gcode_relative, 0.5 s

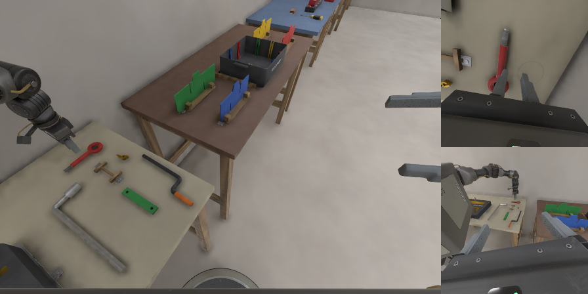R 321 -270 390, 28 93 -24, 95 -23 20, 110. L 576 553 43, 0 0 -100, 52 86 0, 28. Base. Head 0 50. Camera 127 0 592, 64 0 -77, 0 -100 0

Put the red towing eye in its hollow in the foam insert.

T2 G91 G1 X12.2 Y-13.0 Z3.5
